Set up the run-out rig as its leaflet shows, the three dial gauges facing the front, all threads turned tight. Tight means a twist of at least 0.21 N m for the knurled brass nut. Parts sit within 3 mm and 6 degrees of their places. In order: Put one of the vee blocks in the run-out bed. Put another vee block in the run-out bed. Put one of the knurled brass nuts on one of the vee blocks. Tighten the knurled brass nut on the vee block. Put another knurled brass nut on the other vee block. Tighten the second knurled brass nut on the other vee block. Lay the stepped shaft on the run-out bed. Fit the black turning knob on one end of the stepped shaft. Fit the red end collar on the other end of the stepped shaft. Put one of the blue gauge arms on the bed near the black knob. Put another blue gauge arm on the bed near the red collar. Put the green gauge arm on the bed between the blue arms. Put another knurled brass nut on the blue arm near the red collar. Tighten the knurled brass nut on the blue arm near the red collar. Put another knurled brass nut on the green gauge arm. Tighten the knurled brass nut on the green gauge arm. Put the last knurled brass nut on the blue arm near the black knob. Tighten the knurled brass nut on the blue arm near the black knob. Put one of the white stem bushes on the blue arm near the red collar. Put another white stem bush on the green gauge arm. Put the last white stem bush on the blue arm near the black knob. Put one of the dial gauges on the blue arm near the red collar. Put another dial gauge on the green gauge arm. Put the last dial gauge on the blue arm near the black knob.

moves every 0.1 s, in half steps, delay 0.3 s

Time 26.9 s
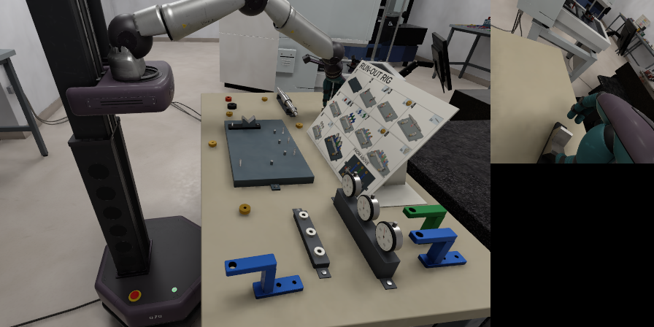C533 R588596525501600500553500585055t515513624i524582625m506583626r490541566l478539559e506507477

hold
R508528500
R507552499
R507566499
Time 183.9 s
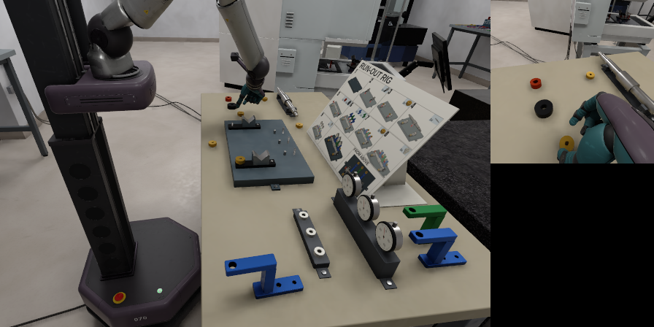C533 R500601518456588519552507585024t515520624i515574625m507543574r490540566l479539559e478483447

R496498501486542491500
R497498503484542490500
R499498501486542489500e505542425
R500498503486542489500
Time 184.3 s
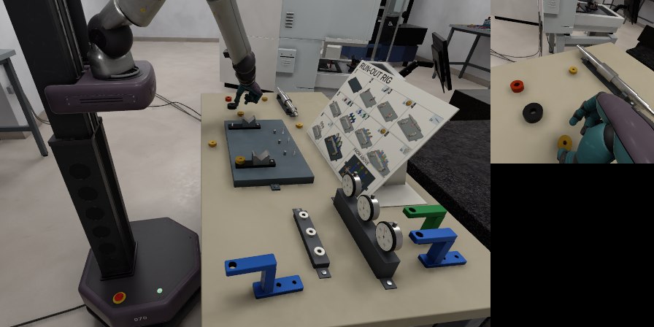C533 R500600517468592522574510566024t515520624i515574625m507543574r490540566l479539559e474480441

R500496503487544490500
R500496503487544490500e513526490
R499498504487544490500
R499498504486542489500
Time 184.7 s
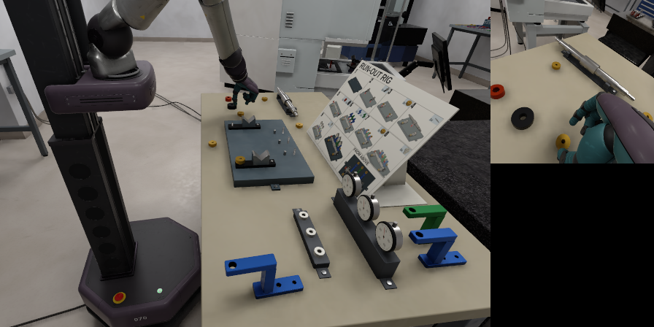C533 R499600517478595522587510548024t515520624i515574625m507543574r490540566l479539559e475485433

R499498504484542490500
R501498504484542490500e517500551
R499498504486542491500
R499498504486542491500
